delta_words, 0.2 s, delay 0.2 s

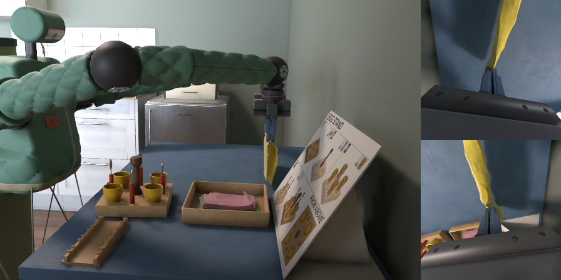R 192 266 1231, 0 100 -1, 100 0 -10, 2. L 212 269 1427, 0 100 1, -100 0 10, 2. Base. Camera 419, 0 22 98, 100 -2 0

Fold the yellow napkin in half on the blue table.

R left 4 down 3 near 1 tipaway 0 close 2 L left 5 down 2 away 1 tipaway 0 close 2 B500500500
